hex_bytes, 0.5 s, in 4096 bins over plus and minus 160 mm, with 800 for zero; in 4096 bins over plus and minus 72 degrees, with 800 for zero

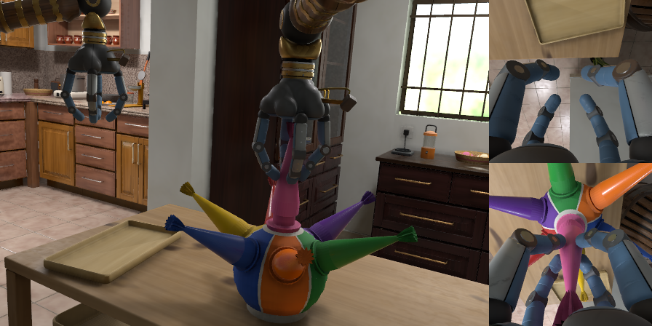R 98 179 844, 0 100 0, -99 0 -11, 30, tips 0 -23 178, 24 0 179, 0 26 178, -26 0 178. L -384 124 1163, 0 100 0, 21 0 -98, 52, tips 0 36 179, 36 0 178, 0 -36 178, -36 0 179. Camera 466, 1 19 98, 100 -6 0

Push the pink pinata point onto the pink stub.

804808934800800800EBE8008297E97B67F47D080D7C67D98448057DB801800800800800800BB2800800800800800800800800800800800800
